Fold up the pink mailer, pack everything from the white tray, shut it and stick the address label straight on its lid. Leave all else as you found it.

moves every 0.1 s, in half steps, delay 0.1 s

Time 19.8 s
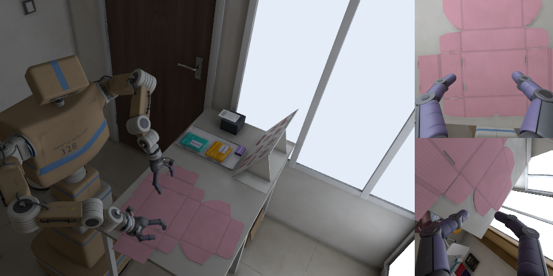C542 R481791431568569527564427525031t500471645i500518644e378737407 L486791491535593485460500408095t500556646i500444647e452702551

Rt500498502i500512503 L523518501
L506504502
Rt500494502
Ri500506501
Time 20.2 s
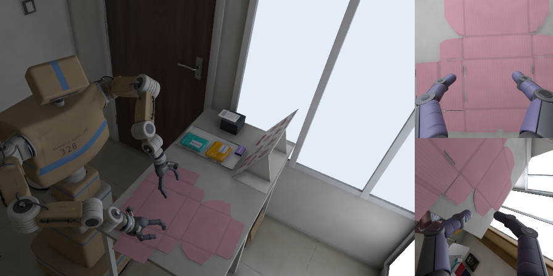C542 R481791431568568527564427525042t500470646i500528647e378737407 L489794491537591484461500408095t500556646i500444647e454705551

hold
hold
L499496504
L498494506
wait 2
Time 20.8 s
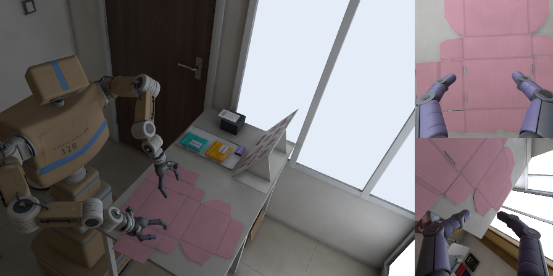C542 R481791431568568527564427525044t500469646i500530647e378737407 L489793491538591484461500408095t500556646i500444647e454704551

hold
R499504502 L505516497
R502512501 L515540494
R505524497 L523564489e521566482
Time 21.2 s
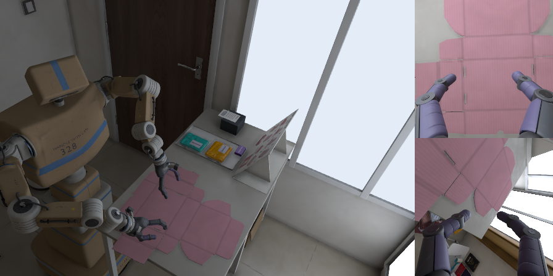C542 R482792430568568527564427525044t500469646i500530647e379738407 L491798490537591484461500408095t500556646i500444647e454708549

R507530498 L528578486e525588481
R507532498 L529584489e519590481
R507532498499500497500 L524574491e511580485
R505532497 L515554494e508564490
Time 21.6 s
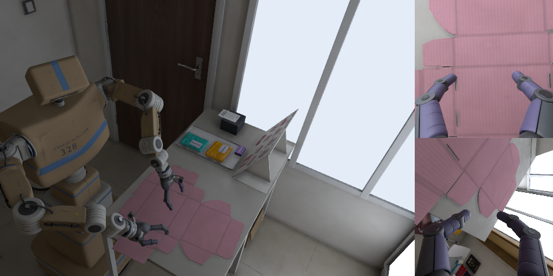C542 R484800429568568527563427525044t500469646i500530647e380742408 L497814487537592485461500408095t500556646i500444647e458725546

R504534499 L506540500e504542493
R507532498 L501530503
R507530498 L501524503
R504526499 L499518502
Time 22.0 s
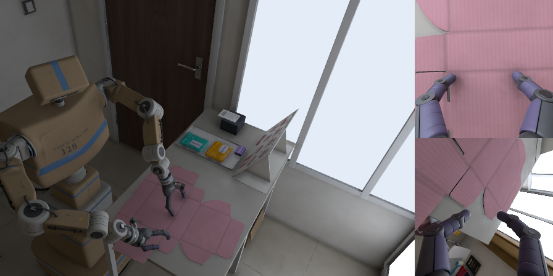C542 R485807428568568527563427525044t500469646i500530647e382746410 L498821487538591484461500408096t500556646i500444646e458731544

R504520499 L499518504
hold
L499518504i500501501
R499498502 Li500502501
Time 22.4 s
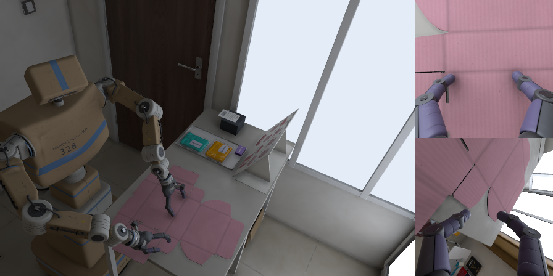C542 R486810428568568527563427525044t500469646i500530647e384748412 L498821486538591484461500408096t500556645i500443646e458731544

Lt500501501
hold
Li500503502
hold
R502498501
